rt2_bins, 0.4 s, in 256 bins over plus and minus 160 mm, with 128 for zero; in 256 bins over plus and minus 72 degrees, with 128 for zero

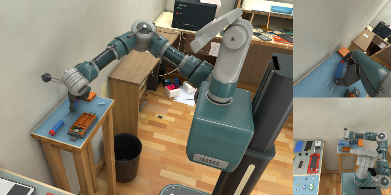R 604 -38 23, 21 5 -98, 28 -96 1, 43, tips 15 8 125, 15 88 126, 6 44 70, -10 40 62, -21 39 56. Base. Camera 112 597 661, 21 -76 -62, -95 -31 5

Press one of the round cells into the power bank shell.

0 127 129 157 127 128 134 180 128 128 128 128 127 128 128 128 125 128 129 125 128 128 126 128 128 128
